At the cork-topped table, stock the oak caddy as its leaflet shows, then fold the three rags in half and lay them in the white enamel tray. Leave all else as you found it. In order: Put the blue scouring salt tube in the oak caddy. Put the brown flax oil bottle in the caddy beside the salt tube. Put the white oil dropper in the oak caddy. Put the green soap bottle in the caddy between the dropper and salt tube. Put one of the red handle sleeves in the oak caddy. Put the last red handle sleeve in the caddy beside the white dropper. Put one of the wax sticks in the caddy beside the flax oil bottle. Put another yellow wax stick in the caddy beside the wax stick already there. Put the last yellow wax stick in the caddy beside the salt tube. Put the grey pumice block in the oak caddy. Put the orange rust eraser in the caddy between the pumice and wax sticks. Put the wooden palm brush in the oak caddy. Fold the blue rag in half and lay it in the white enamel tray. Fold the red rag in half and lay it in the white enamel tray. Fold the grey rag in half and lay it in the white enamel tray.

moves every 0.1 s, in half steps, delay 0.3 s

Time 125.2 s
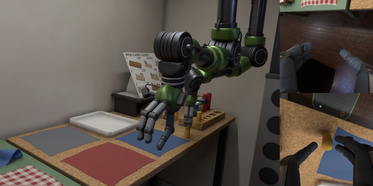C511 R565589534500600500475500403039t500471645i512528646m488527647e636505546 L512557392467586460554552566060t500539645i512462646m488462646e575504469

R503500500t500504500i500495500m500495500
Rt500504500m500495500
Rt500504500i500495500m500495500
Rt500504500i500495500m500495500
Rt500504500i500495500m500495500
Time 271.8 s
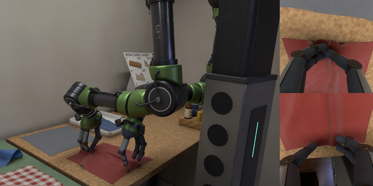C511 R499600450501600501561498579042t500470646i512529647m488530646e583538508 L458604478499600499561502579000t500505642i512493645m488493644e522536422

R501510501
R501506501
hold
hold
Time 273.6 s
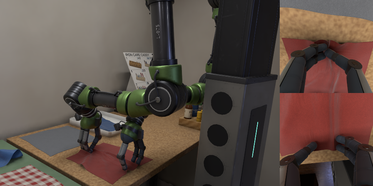C511 R498603451502600503561497579043t500470646i512529647m488530646e582538507 L458604478499600499561501579000t500505642i512493645m488493644e522536422

hold
hold
hold
R500504500
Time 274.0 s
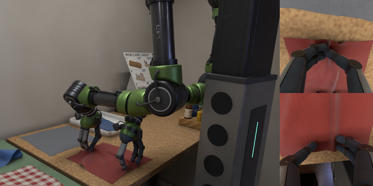C511 R498603451503600503561496579042t500470645i512529647m488530646e581538507 L458603478499600499561501579000t500505642i512493645m488493644e522536422

Rt500499500
R503506500
hold
R501506501
R501506501
Rt500498501
R501508501t500501500i500498500m500498500
Rt500506499i500495499m500495499
Rt500510497i500491498m500492498
R503506503t500510498m500492498
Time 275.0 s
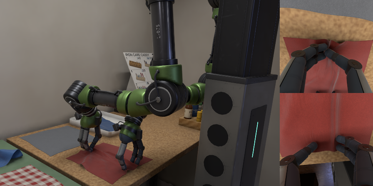C511 R498603451502600502561497579041t500471645i512530647m488529646e581538507 L458603478499600499561501579000t500505642i512493645m488493644e522536422

Rt500512497i500490498m500491498
R503504500t500507499m500493499
R503504500t500503500i500497500m500497500
R503504500t500499501i500500501m500499501
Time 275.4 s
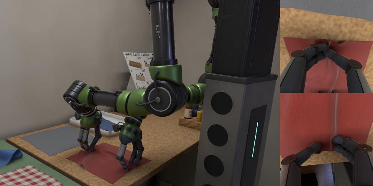C511 R498604451503600502561496579023t500481643i512521645m488521644e581538507 L458603478499600499561501579000t500505642i512493645m488493644e522536422

R503506500t500497502m500501502
Ri500502501
Rt500496502m500502501
Rt500496502i500502501m500502501
hold
R503506500t500494503i500504502m500503502
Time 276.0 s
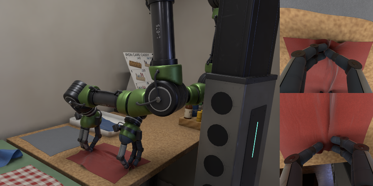C511 R498604451503600503561496579017t500484643i512518645m488519645e581537507 L458603478499600499561501579000t500505642i512493645m488493644e522536422

Rt500491503i500505502m500505502
Ri500506501
R504506501t500489502i500506501m500506501
Rt500488502i500506501m500507501
Rt500487503i500506502m500507502
Rt500487503m500506502
Rt500497502i500501501m500501501
Rt500503500i500497499m500497499
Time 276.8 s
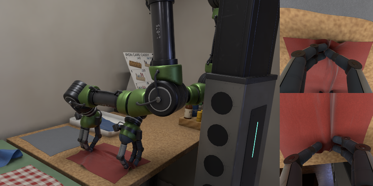C511 R498604452503600502561497579025t500480644i512523646m488522646e581538507 L458603478499600499561501579000t500505642i512493645m488493644e522536422

R503506500t500507498i500494498m500494498
Rt500506499
Rt500509497i500493498m500493498
R506506503t500509498i500494499m500493499
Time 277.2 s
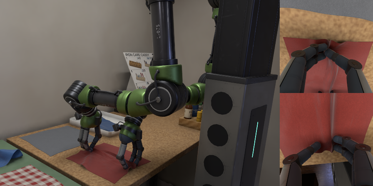C511 R498604451502600502561497579025t500479644i512521646m488521646e581538507 L458603478499600499561501579000t500505642i512493645m488493644e522536422

R506508503m500495499
Rt500503500i500498500m500498500
Rt500500501i500500501m500499501
Rt500499501i500501501m500500501
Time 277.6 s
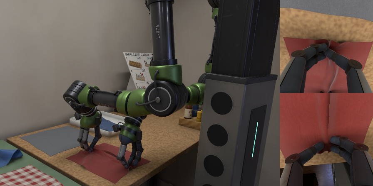C511 R498604451503600502561497579012t500486643i512516644m488516645e581538507 L458603478499600499561501579000t500505642i512493645m488493644e522536422

hold
Rt500498501m500500501
Rt500501500i500499500m500498500
Rt500505499i500496499m500495499
Rt500511496i500491497m500491497
Rt500515494i500488496m500487496
R504506501t500515493i500489496m500486495
Rt500510496i500491497m500487496
hold
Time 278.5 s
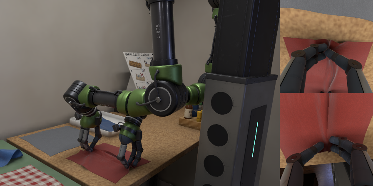C511 R498604451503600502561496579007t500489642i512512644m488516645e581538507 L458603478499600499561501579000t500505642i512493645m488493644e522536422

R501506499i500491497m500488496
Rt500510495i500490497
Rm500487496
R501506499
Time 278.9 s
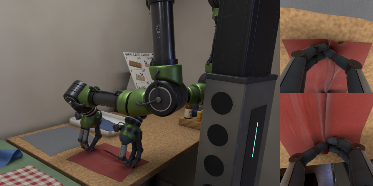C511 R498604452503600503561496579001t500494641i512510644m488512645e581538507 L458603478499600499561501579000t500505642i512493645m488493644e522536422

Rt500511495
Rm500487495
R501506499
Ri500490496
R501504499
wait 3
R503506500499502501500t500506498i500493498m500491497
R503506500497502503500t500496502i500501501m500499500
R506504503496500504500t500489504i500506503m500504502
R507506507t500486504i500509502m500506501
R508504509497500503500t500487503i500509502m500507502
R510506510t500487503i500510502m500509502
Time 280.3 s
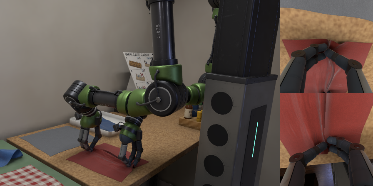C511 R498604452502600502561498579005t500490643i512511645m488513645e582538507 L458603478499600499561501579000t500505642i512493645m488493644e522536422

R508506509t500486503i500510502m500510502
R508506509t500486502i500511501m500511501
R508506509t500487502i500510501m500511501
R508506509t500487501i500511501m500511501
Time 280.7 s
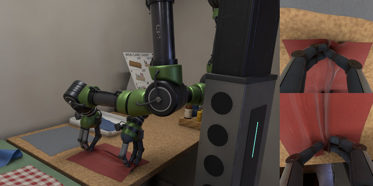C511 R499604453500600500561499579018t500482644i512517646m488516646e584538508 L458603478499600499561501579000t500505642i512493645m488493644e522536422

R508506509m500509501
R508506509t500488501i500508501m500509501
R508506509t500495501i500504501m500504501
R507506507t500505500i500497500m500497500
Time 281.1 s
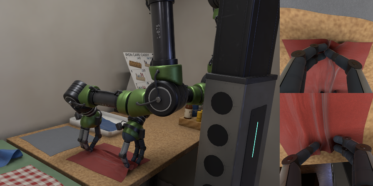C511 R500603454500600500561500579035t500473645i512526646m488525646e585538509 L458603478499600499561501579000t500505642i512493645m488493644e522536422

Rt500514497i500490498m500490498
R507506504t500522494i500485496m500485496
Rt500520494i500486496m500486496
Rt500509498i500492499m500492499
